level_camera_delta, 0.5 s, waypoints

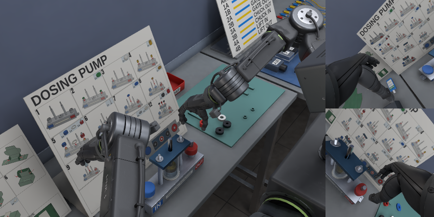R 77 761 797, 0 100 0, -86 0 51, 52, tips 13 6 104, 20 71 105, 5 71 105, -8 34 56, -18 33 50. L -139 632 525, 0 100 0, 76 0 -65, 81, tips 13 10 103, 18 -89 104, 3 -90 105, -11 -90 102, -24 -88 86. Base. Camera 934, -1 66 75, 100 2 0

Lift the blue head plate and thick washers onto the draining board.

R425492412500518500499t500500500i500500500m500500500r500500500l500500499 L499500499500500500500 B500500500
